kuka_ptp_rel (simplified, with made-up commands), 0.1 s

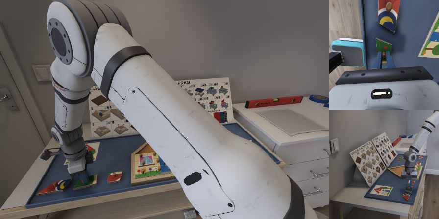R joints -44 49 94 -1 37 -56, 476 401 36, 1 -1 -100, 98 19 0, 12. Torso joints 530. Camera 22 165 548, 87 -15 -47, -17 -98 -1

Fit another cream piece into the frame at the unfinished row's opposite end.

PTP_REL {A1 0.27, A2 -1.28, A3 0.49, A4 0.02, A5 0.80, A6 -0.29}
GRIP(0.0)
